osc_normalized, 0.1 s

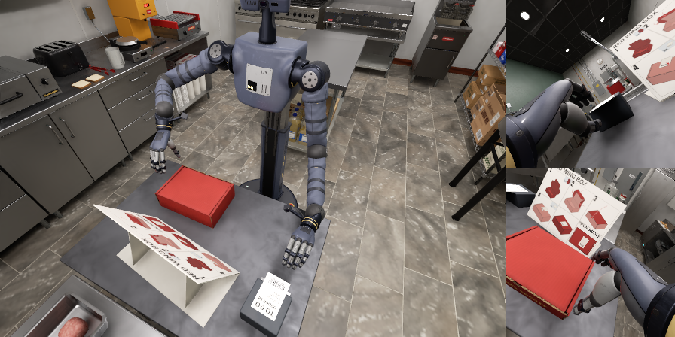R 536 -186 156, 8 27 -96, 97 22 14, 96, tips 15 -12 123, 21 105 124, 4 106 125, -13 106 121, -28 103 103. L 644 410 81, 87 0 -50, -50 0 -87, 40, tips 15 -19 124, 21 -74 125, 4 -74 125, -13 -75 122, -27 -77 109. Base. Camera 994 476 845, -62 -35 -70, -50 87 0

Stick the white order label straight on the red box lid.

[0.007, 0.001, -0.005, 0.000, 0.000, 0.000, -0.78, 0.000, 0.006, 0.000, 0.000, -0.012, 0.000, 0.000, -0.009, 0.000, 0.000, -0.006, 0.000, 0.000, 0.000, 0.000, 0.059, 0.000, -0.006, 0.000, 0.000, 0.000, 0.37, 0.000, -0.007, 0.000, 0.000, 0.008, 0.000, 0.000, 0.008, 0.000, 0.000, 0.006, 0.000, 0.000, 0.009, 0.000, 0.000, 0.000, 0.000]
